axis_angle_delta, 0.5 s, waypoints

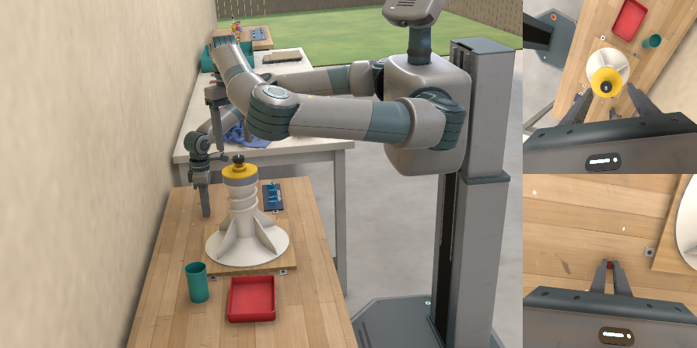R 718 -199 15, 0 0 -100, 0 100 0, 15. L 581 47 357, 0 1 -100, 83 56 0, 82. Base. Camera 495 1434 869, 1 -91 -41, -100 2 -8

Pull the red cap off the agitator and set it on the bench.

right position: 0.0 0.0 0.0; rotation: -0.95 -0.02 -0.31 0.1; gripper: 0.0
left position: -0.6 -1.1 -5.3; rotation: -0.04 0.00 -1.00 11.9
base: 0.0 0.0 0.0
